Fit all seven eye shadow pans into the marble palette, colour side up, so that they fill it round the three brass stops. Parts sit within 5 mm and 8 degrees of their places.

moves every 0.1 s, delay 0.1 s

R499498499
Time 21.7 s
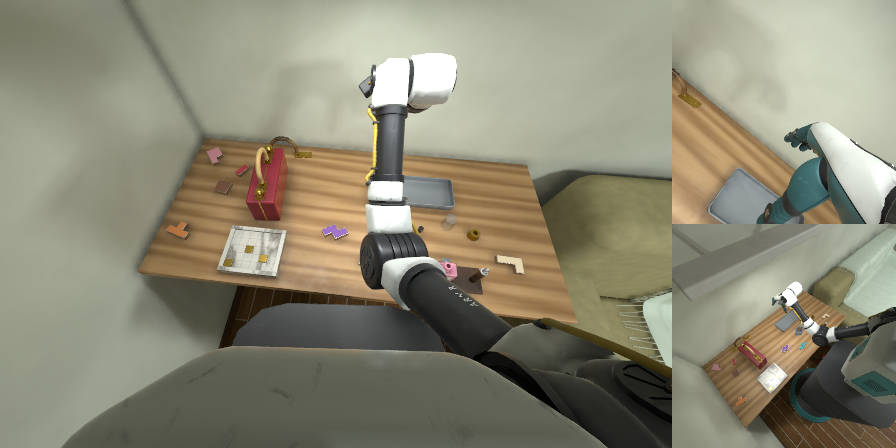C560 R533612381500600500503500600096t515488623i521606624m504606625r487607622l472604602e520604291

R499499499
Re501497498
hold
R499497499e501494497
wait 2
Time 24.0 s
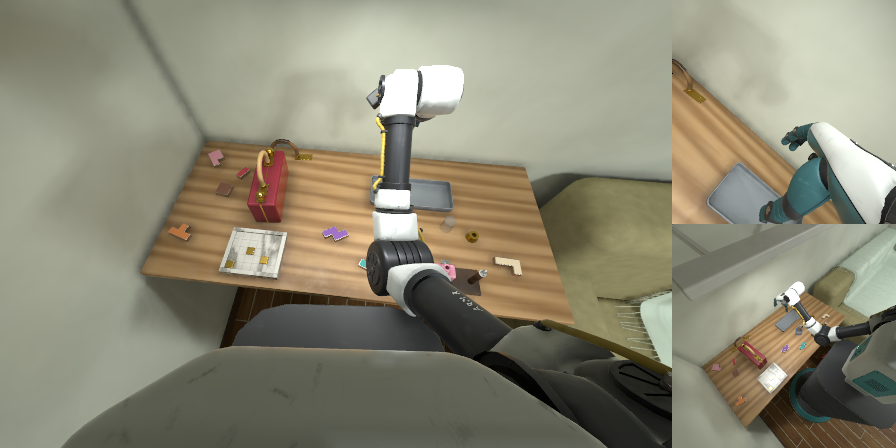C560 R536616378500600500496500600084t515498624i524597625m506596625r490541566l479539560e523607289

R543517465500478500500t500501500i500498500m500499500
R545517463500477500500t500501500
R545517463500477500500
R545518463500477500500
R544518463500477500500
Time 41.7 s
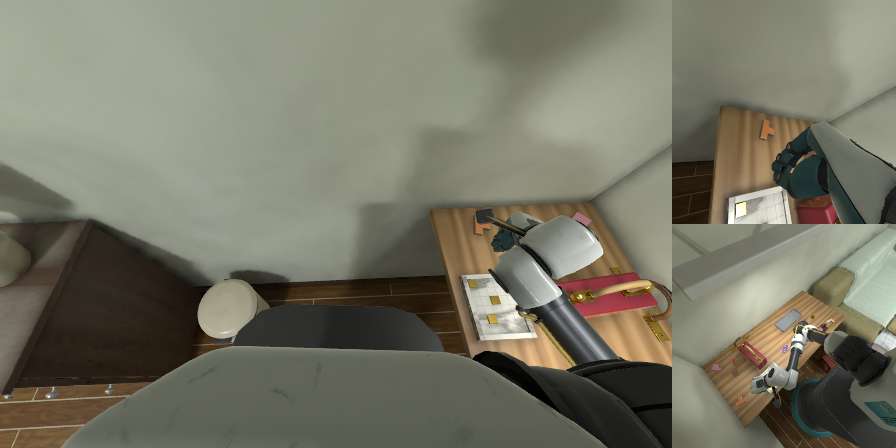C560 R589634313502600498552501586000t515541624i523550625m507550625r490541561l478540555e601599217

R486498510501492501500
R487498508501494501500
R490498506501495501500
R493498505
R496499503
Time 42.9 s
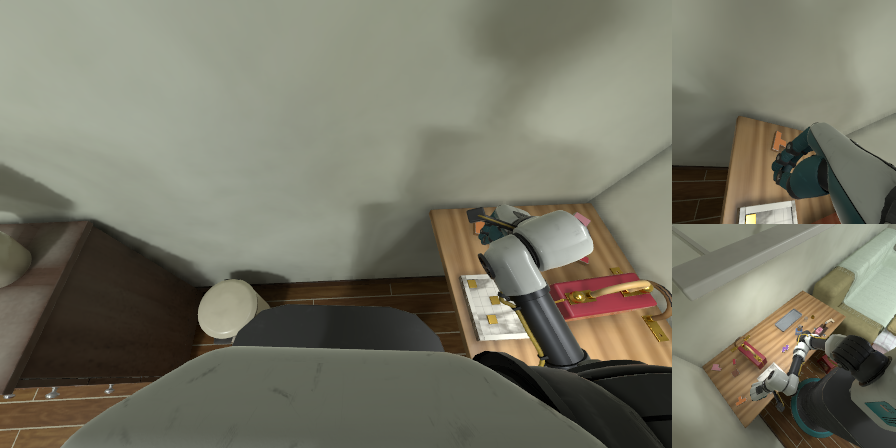C560 R583633317500600500542500591000t515541624i523550625m507550625r490541561l478540555e590611220

R498477501e500476499
R498484501e501482498
hold
hold
hold
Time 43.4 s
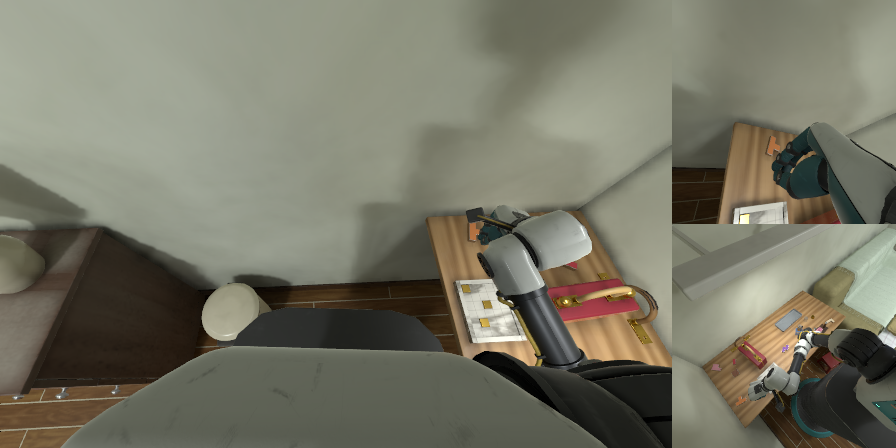C560 R583633317500600500542500591000t515541624i523550625m507550625r490541561l478540555e590611221

hold
hold
hold
B500500497
B500499492
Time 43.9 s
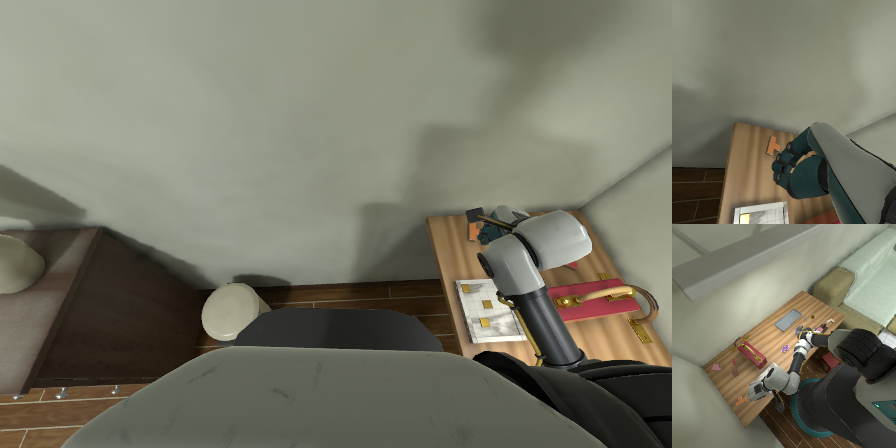C560 R583633317499600500542500591000t515541624i523550625m507550625r490541561l478540555e590611221

B501499484
B502499477
B502498469
R498499501 B502497462
B503497455
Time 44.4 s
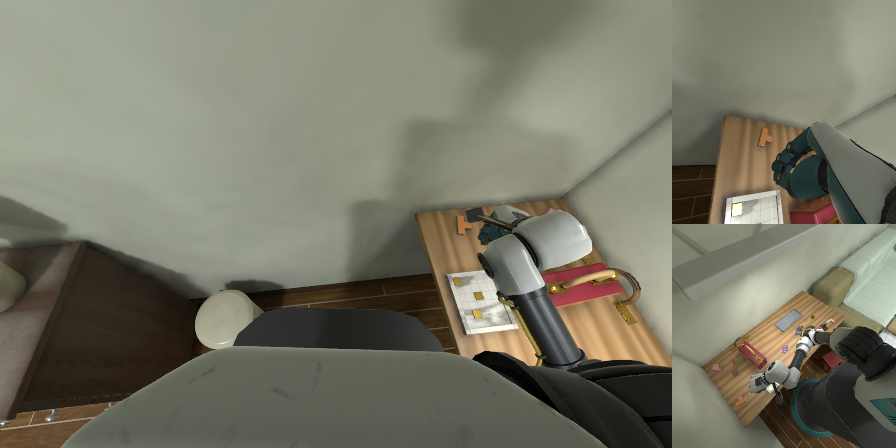C560 R583633317500600500542500591000t515541624i523550625m507550625r490541561l478540555e590611222

B504497449
B504497442
B504496437
B504496432
B504495428
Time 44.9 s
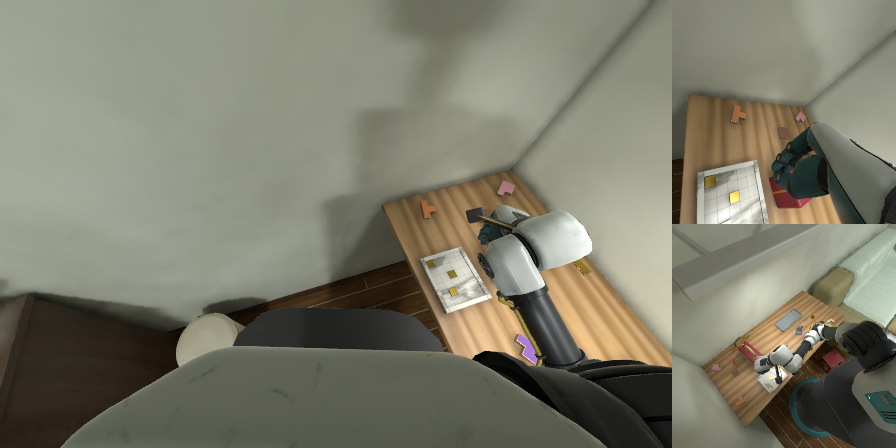C560 R583633317500600500542500591000t515541624i523550625m507550625r490541561l478540555e590611223

B505495423
B505494419
B505495417
B505494414
B506494412
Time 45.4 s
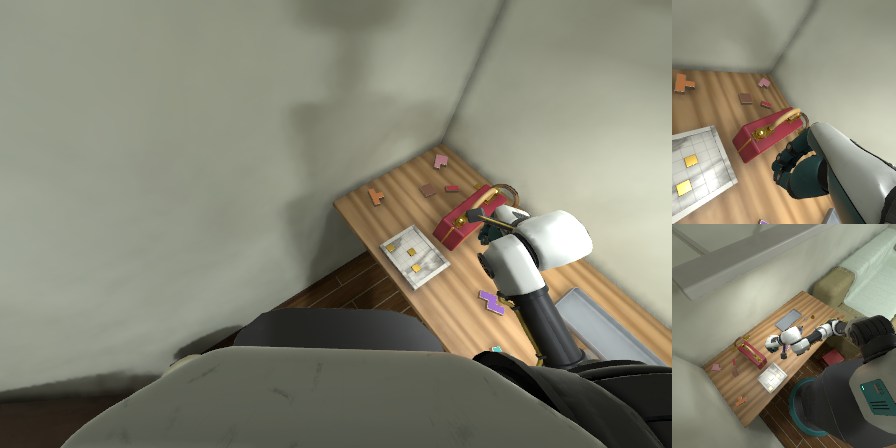C560 R583633317499600500542500591000t515541624i523550625m507550625r490541561l478540555e590611223

B506494412
B506495410
B505494411
B505494412
B505494413
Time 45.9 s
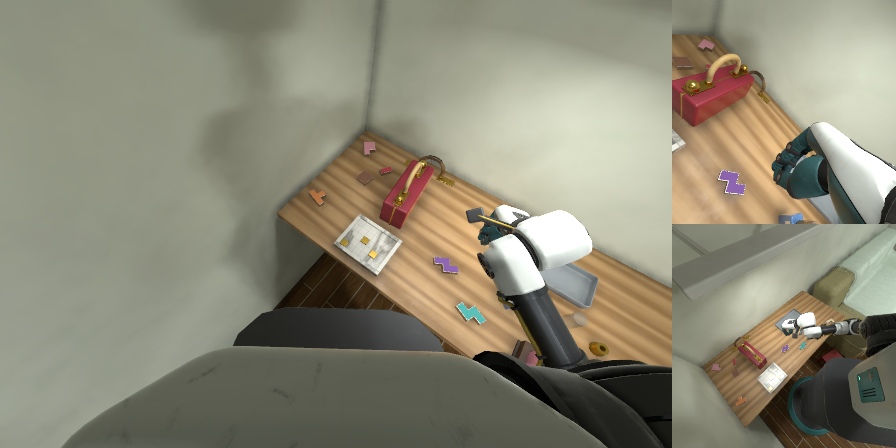C560 R583633317499600500542500591000t515541624i523550625m507550625r490541561l478540555e590611223

B505495415
B505495418
B505495422
B505495425
B505495429
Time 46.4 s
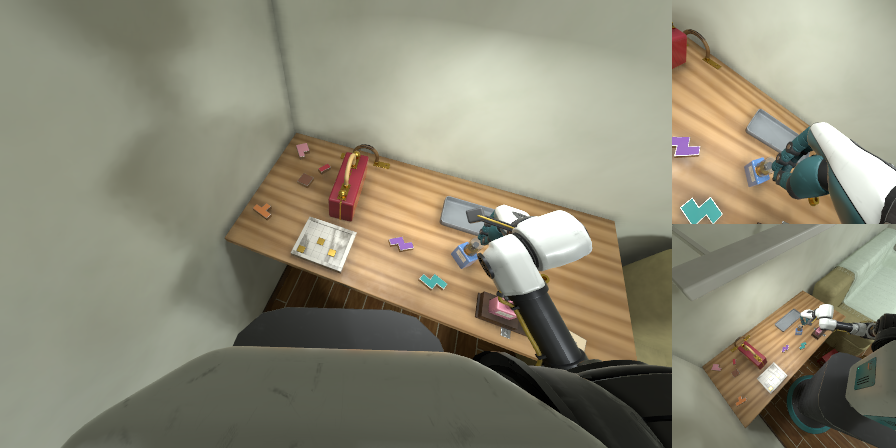C560 R583633317499600500542500591000t515541624i523550625m507550625r490541561l478540555e590611223

B504496434
B504496439
B503497446
B503497452
B503497460
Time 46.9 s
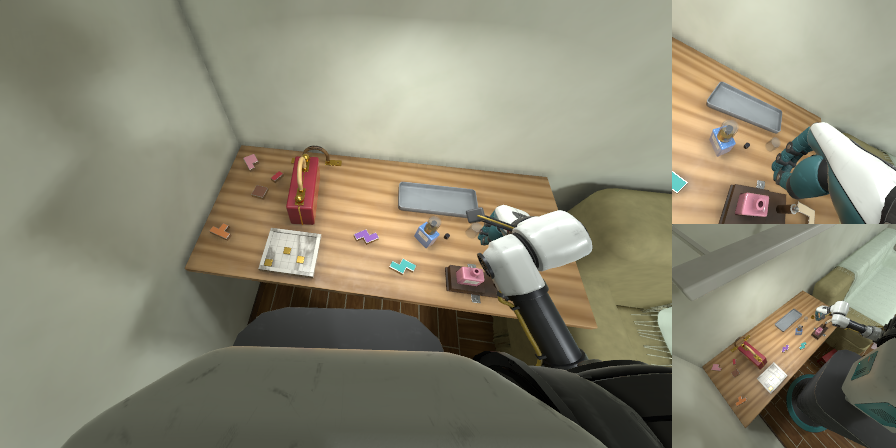C560 R583633317499600500542500591000t515541624i523550625m507550625r490541561l478540555e590611222

B503498466
B502499473
B501499480
B501499488
hold
